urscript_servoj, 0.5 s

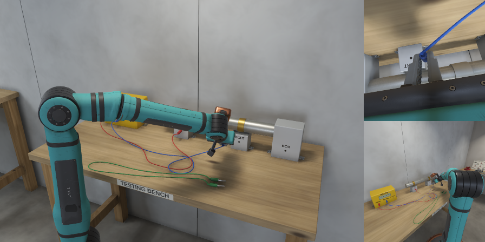R joints 64 -3 112 49 52 -80, 460 -519 87, 71 -11 -70, 16 99 0, 12. Camera -767 -556 761, 89 16 -42, 17 -99 -1
servoj([1.1175, -0.0491, 1.9627, 0.8543, 0.9029, -1.3997])
rq_move(227)

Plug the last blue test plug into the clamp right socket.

servoj([1.1149, 0.0002, 1.9740, 0.8799, 0.7870, -1.3849])
rq_move(255)
